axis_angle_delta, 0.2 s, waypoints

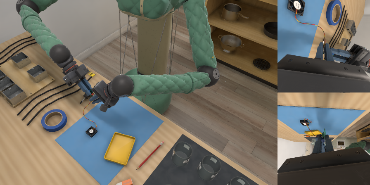R 758 89 119, 12 72 -68, -98 -1 -19, 12. L 782 126 105, 14 -70 -70, -2 -71 71, 7. Camera 1195 587 847, -57 -31 -76, -48 88 0

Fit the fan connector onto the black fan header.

right position: 0.3 0.0 0.1; rotation: 0.16 -0.65 -0.74 1.0; gripper: 0.0
left position: -0.6 -0.1 -0.1; rotation: -0.07 0.92 0.39 1.3; gripper: 0.0
